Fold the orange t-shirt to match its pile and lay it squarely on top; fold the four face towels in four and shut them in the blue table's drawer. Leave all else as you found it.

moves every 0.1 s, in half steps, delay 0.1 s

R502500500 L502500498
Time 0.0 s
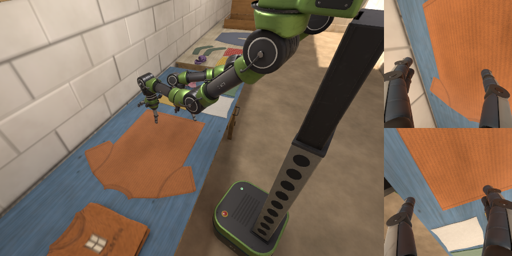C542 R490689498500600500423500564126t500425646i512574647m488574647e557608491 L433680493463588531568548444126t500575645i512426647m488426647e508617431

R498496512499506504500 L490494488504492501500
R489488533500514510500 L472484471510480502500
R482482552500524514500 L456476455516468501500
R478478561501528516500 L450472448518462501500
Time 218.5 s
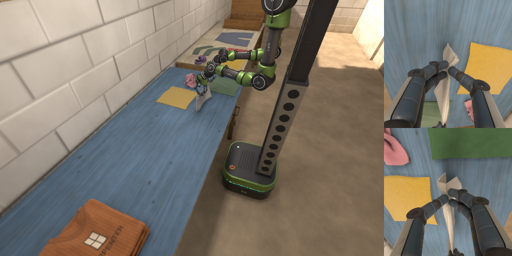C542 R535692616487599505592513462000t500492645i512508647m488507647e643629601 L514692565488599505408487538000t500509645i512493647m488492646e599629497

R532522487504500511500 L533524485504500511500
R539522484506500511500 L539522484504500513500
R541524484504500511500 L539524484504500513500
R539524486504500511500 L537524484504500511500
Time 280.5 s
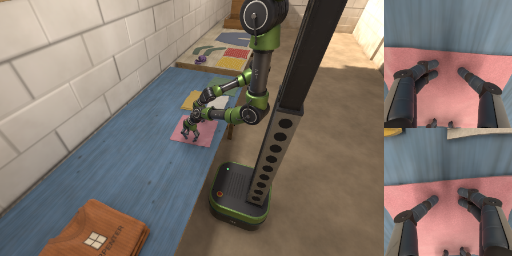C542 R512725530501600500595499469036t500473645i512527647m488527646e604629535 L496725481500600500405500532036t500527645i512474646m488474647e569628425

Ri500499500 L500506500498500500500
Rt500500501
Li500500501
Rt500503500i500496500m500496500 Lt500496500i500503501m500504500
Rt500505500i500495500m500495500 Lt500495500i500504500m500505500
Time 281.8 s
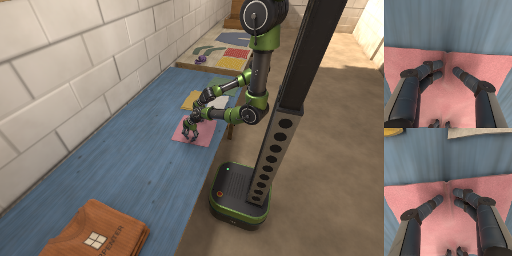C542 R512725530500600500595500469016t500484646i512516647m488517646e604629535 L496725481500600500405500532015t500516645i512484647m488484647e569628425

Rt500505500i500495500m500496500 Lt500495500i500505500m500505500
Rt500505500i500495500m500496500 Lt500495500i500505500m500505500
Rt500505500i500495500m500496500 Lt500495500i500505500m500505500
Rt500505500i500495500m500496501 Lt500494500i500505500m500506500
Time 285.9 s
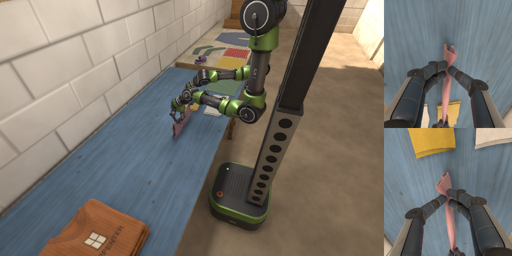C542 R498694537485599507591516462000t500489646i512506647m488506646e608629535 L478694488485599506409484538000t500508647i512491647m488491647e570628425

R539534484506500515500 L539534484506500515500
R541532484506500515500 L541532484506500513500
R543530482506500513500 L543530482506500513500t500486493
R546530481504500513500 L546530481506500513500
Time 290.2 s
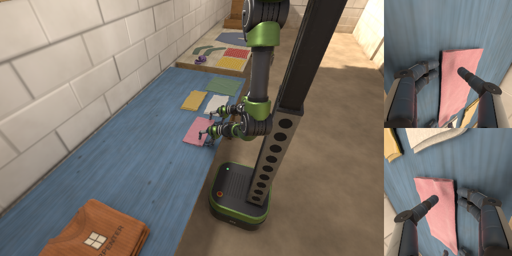C542 R538721520449583522577556468036t500473645i512526647m488526647e616626554 L518721472448583521423444532036t500527645i512474646m488474646e562622396

R511476496499500496500 L511476496499500496500
R513468494497500493500 L513468496497500493500
R513466494497500493500 L515466496497500493500
R513466494497500493500 L513466494497500493500
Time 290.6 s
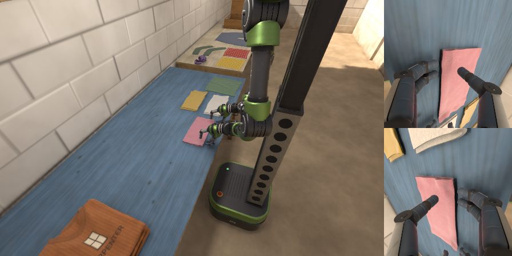C542 R540717520451585521578553468036t500473645i512526647m488526647e618625558 L519717471451585520422447533036t500527645i512474646m488474646e561620391

R513466496497500493500 L513468496497500493500
R509478497 L509478495
hold
R502500498
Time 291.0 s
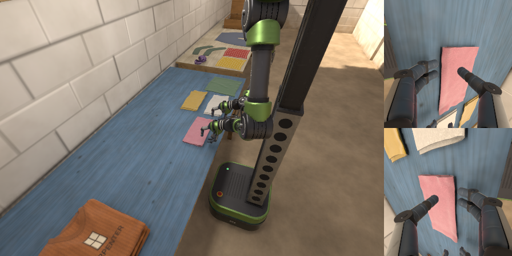C542 R542712519454587520580550467036t500473645i512526647m488526647e620623561 L522712470454587519420450533036t500527645i512474646m488474646e559618387

hold
L500502500
R498500502500500498500 L498500502500500498500
R488492514497500491500 L488492512495502491500
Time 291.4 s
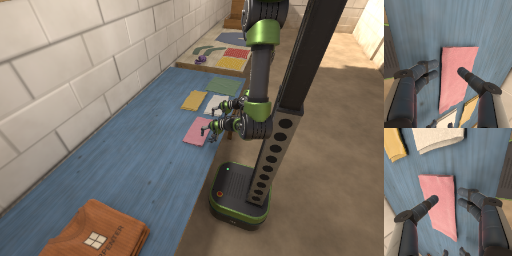C542 R542712519454587520580550467036t500473645i512526647m488526647e620624562 L522712470454587519420450533036t500527645i512474646m488474646e560618387

R476482527493502483500 L474482526493502483500
R466472537490502476500 L462472539490502476500
R457466544487504470500 L452464547489502470500
R448464549487502468500 L443462552487502468500
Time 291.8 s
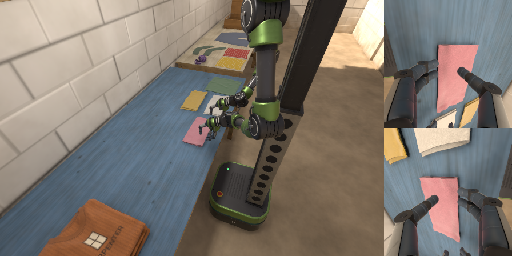C542 R538708523464592516585539464036t500473645i512526647m488526647e630622557 L517709474463592514415461536036t500527645i512474646m488474646e575619392

R435472551487502470500 L431472554489504468500
R429484552486502472500 L422486548488504472500
R427496553488502474500 L418496544488504472500
R427498553488502474500 L418500544488504472500
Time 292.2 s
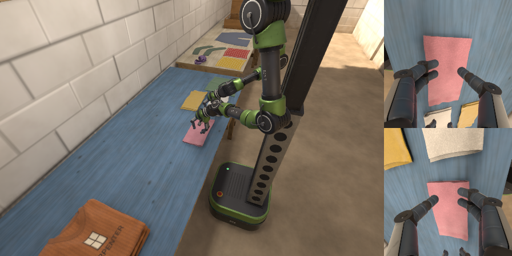C542 R528704531483598508590519460036t500473645i512526647m488526647e630625541 L506704483481598508410480539036t500527645i512474646m488474646e579624409

R427500553488500474500 L420500544488504472500
R434500548490500474500 L427500541488502474500
R454500533493500483500 L451500529491502482500
L478500513
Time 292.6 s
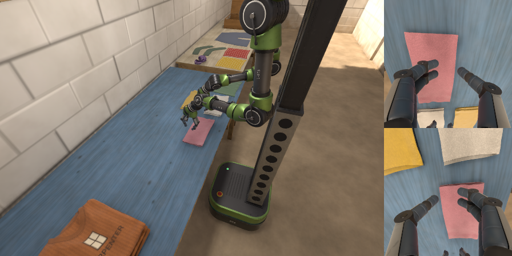C542 R516704540498600501591502459036t500473645i512526647m488526647e615628535 L493704490498600501409498542036t500527645i512474646m488474646e569629425

hold
hold
hold
hold
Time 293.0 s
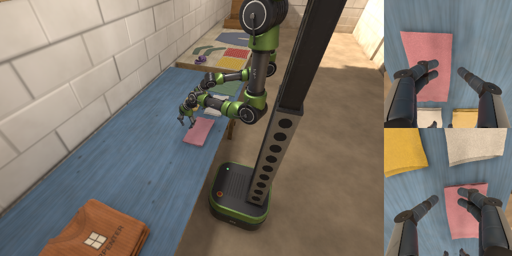C542 R515704541500600500591500458036t500473645i512526647m488526647e614628535 L491704491500600500409500542036t500527645i512474646m488474646e568629426

hold
B500498500
B500493500
B499487500
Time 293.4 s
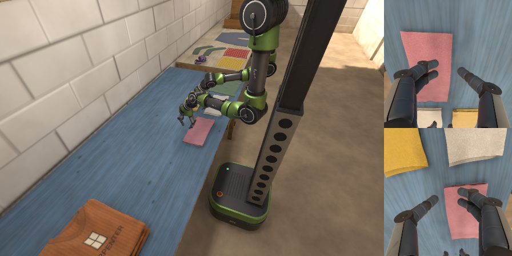C542 R514704541500600500591500458036t500473645i512526647m488526647e615628536 L491704491500600500409500542036t500527645i512474646m488474646e568629426

B498480500
B497473500
B497467500
B496461500
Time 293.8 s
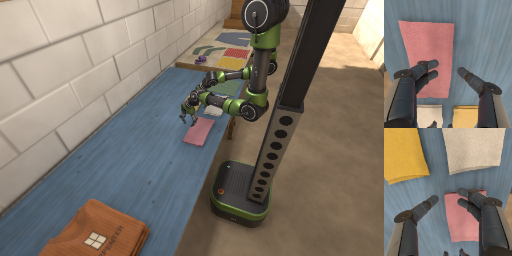C542 R519704549500600500591500458036t500473645i512526647m488526647e620628545 L496704499500600500409500542036t500527645i512474646m488474646e573629436

B496456500
B495451499
B495446499
B494441500
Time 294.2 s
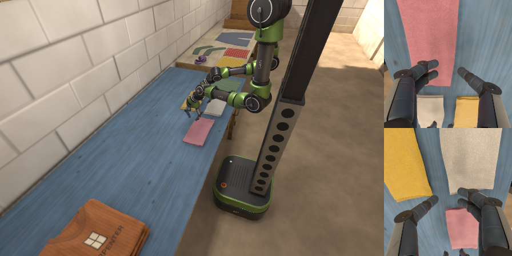C542 R528704566500600500591500458036t500473645i512526647m488526647e629628563 L505704516500600500409500542036t500527645i512474646m488474646e583629454

B494437500
B494434500
B494432499
B494430500
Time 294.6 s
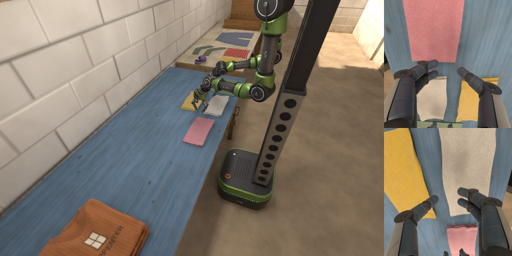C542 R540704590500600500591500458036t500473645i512526647m488526647e642628587 L517704540500600500409500542036t500527645i512474646m488474646e595629478

B493429500
B493428500
B493428499
B493428499
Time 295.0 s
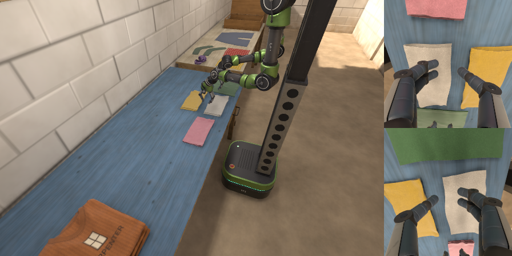C542 R554704617500600500591500458036t500473645i512526647m488526647e656628614 L531704567500600500409500542036t500527645i512474646m488474646e609629505

B493430500
B494432500
B494434500
B494437499
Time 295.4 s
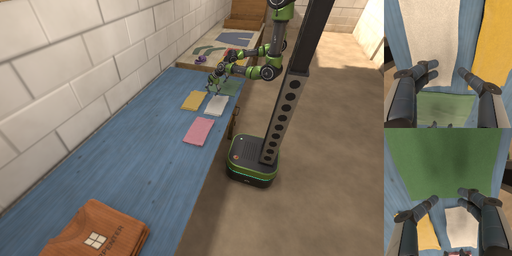C542 R568704643500600500591500458036t500473645i512526647m488526647e669628639 L545704593500600500409500542036t500527645i512474646m488474646e622629530

B494441499
B495445500
B495450500
B496455500
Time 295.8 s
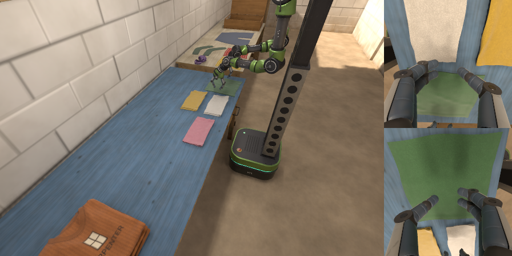C542 R580704665500600500591500458036t500473645i512526647m488526647e680628660 L556704615500600500409500542036t500527645i512474646m488474646e633629551

B496460500
B497466500
B497473500
B498480500
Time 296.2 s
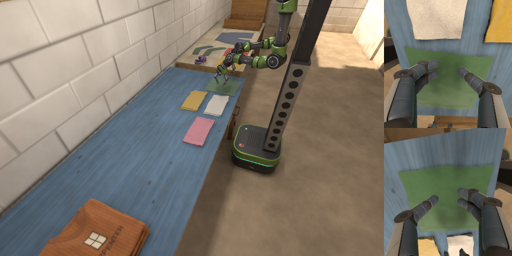C542 R587704679500600500591500458036t500473645i512526647m488526647e687628673 L564704629500600500410500543036t500527645i512474646m488474646e640629564

B499486500
B500493499
L498502498
hold
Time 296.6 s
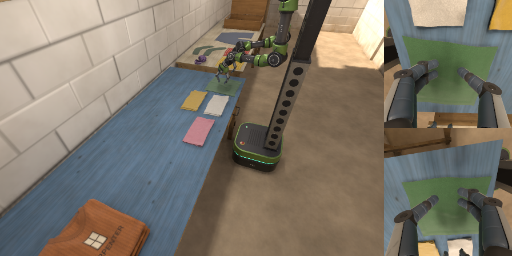C542 R589704683500600500591500458036t500473645i512526647m488526647e689628676 L566704633500600500410500543036t500527645i512474646m488474646e642629567

hold
hold
hold
R498520500 L498520500
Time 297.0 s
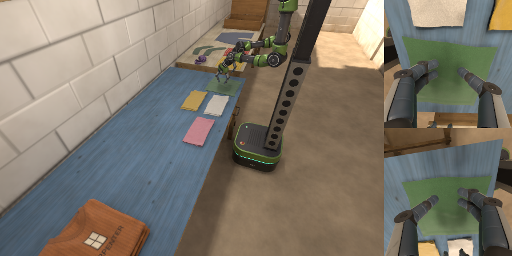C542 R589704683500600500591500458036t500473645i512526647m488526647e689628676 L566704633500600500410500543036t500527645i512474646m488474646e642629567

R495538495 L496538497
R493552493 L493552495
R493554493 L493554495
R493554495 L493554495
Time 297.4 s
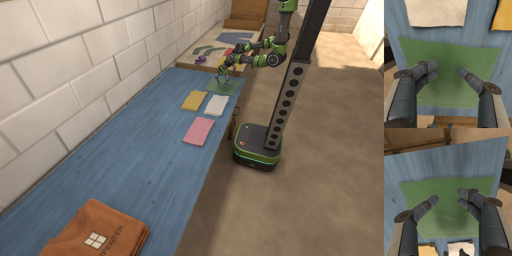C542 R588710682500600500591500458036t500473645i512526647m488526647e686629676 L565710633500600500410500543036t500527645i512474646m488474646e640629569

R493556495 L494554497
R493556495 L494554497
R493552495 L494554497
R495542495 L497544495
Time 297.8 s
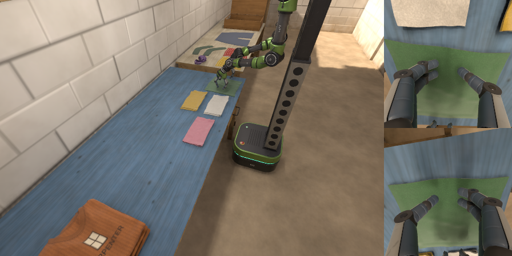C542 R587719681500600500591500458036t500473645i512526647m488526647e681629676 L564719632500600500410500543036t500527645i512474646m488474646e637629572

R498530498 L498530498
R500522498 L500520498
R502518500 L502518500
R500512500
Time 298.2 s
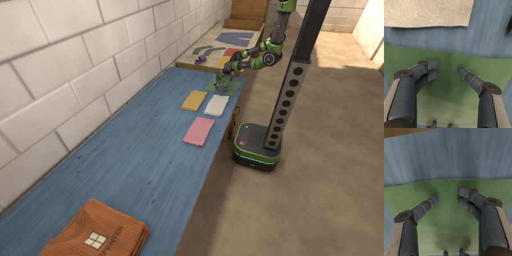C542 R586725681500600500591500458036t500473645i512526647m488526647e678629676 L563724632500600500410500543036t500527645i512474646m488474646e636629573

R502508500500502500500
hold
hold
hold
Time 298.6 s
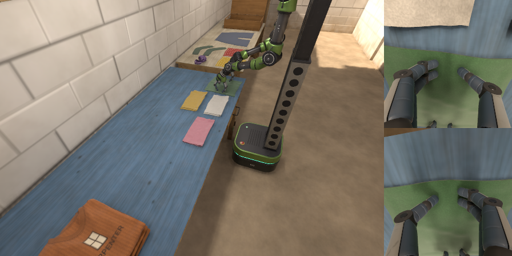C542 R586725681500600500590500457036t500473645i512526646m488526646e678629676 L563725632500600500410500543036t500527645i512474646m488474646e635629573

Rt500504500i500496500m500496500 Lt500496500i500504500m500503500
Rt500505500m500495500 Lt500495500m500504500
Ri500496500 Li500504500
Rt500505500i500496500m500495500 L500506498t500495500i500504500m500504500
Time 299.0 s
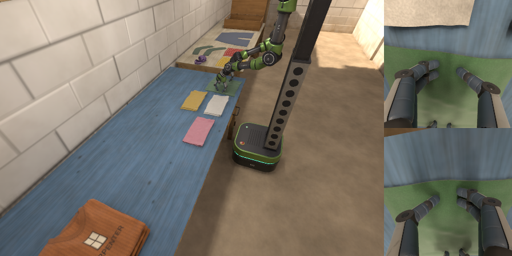C542 R586725681500600500590500457029t500477645i512523646m488523646e678629676 L563725632500600500410500543029t500523645i512477646m488477646e635629573

Rt500505500i500496500m500496500 Lt500495500i500504500m500504500
Rt500505500m500496500 Li500504500
Rt500505500i500496500m500496500 Lt500495500i500504500m500504500
Rt500505500m500496500 Lt500496500i500504500
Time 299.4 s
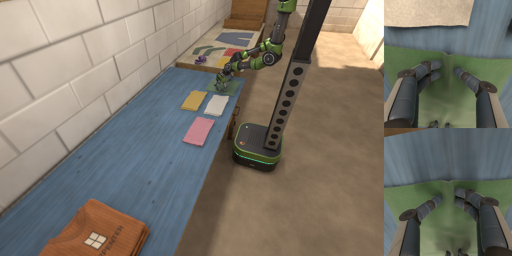C542 R586725681500600500590500457020t500482645i512520646m488519646e678629676 L563725632500600500410500543021t500518645i512480646m488480646e635629573

Rt500505500i500496500m500496500 Lt500496500i500504500m500504500
Rt500505500m500496501 Lt500496500i500504500
Rt500505500i500497501m500496501 Lt500496500i500504500m500503500
Rt500505500i500497501m500496500 Lt500496500i500504500m500503500
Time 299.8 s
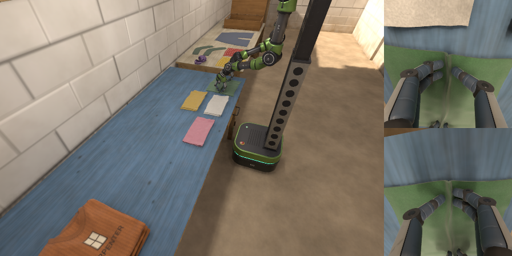C542 R586725681500600500590500457011t500488645i512516646m488515647e678629676 L563725632500600500410500543012t500514645i512485646m488484646e635629573

Rt500505500i500496501m500495500 Lt500496501i500504501m500503501
Rt500505500i500495500m500495500 Lt500496501i500504501m500503501
Rt500506500i500495500m500495500 Lt500495500i500505500m500504500
Rt500506500i500494500m500494500 Lt500494500i500506500m500505500
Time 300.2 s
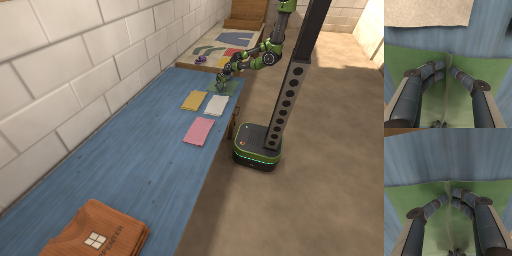C542 R586725681500600500590500457004t500491647i512513647m488512647e678629676 L563725632500600500410500543006t500510646i512488647m488487647e636629573

Rt500502499i500494500m500498500 Lt500493500i500506500m500505500
R502508500i500493499m500499499 Lt500498499i500506499m500506500
Rt500507497i500496498m500495498 Li500508499m500507499
Rt500511496i500494497m500492497 Lt500499498i500503499m500508499
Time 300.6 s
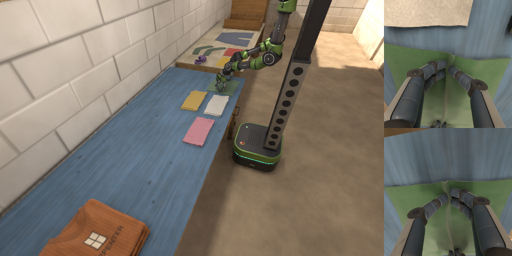C542 R586725681500600500590500457003t500491647i512511648m488511647e678629676 L563725632500600500410500543003t500510647i512491648m488489648e636629573

Rt500515494i500491496m500490496 Lt500494498i500504498m500504498
Rt500515493i500490496m500489496 Lt500490496i500507497m500506497
Lt500486494i500510495m500509495
Lt500486494m500510496
L502508498t500486494
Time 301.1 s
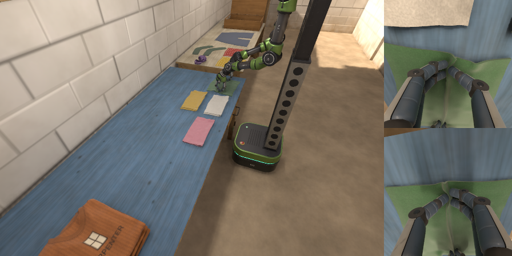C542 R586725681500600500590500457000t500493646i512511647m488511647e678629676 L563725632500600500410500543000t500508646i512491647m488490647e635629573

Li500510496
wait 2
R500492502 L500492500
R497478504 L498478500
R493464503 L494466501
R493458503 L491458503
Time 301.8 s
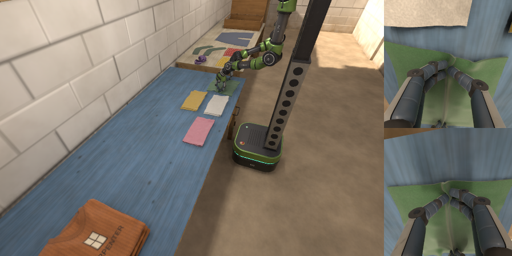C542 R585722681500600500590500457000t500493646i512511647m488510647e679629676 L562722632500600500410500543000t500507646i512491647m488491647e636629573

R493458503 L493458503
R493458505 L493458503
R485460508500498502500 L487460504
R478462511502498502500 L479460507502498502500
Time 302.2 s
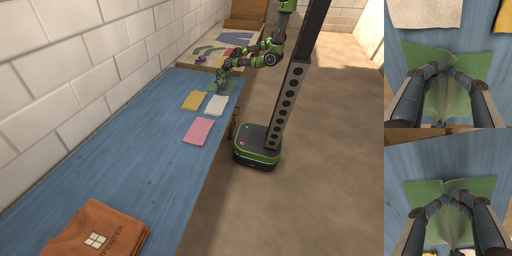C542 R584714682500600500590500457000t500493646i512511647m488510647e681629676 L561714633500600500410500543000t500507646i512491647m488491647e638629572

R472462512501498504500 L474462510501498504500
R470462513501498504500 L472462512503498505500
R470462513501498504500 L472464510501498504500
R470464513503498505500 L472462510501498504500
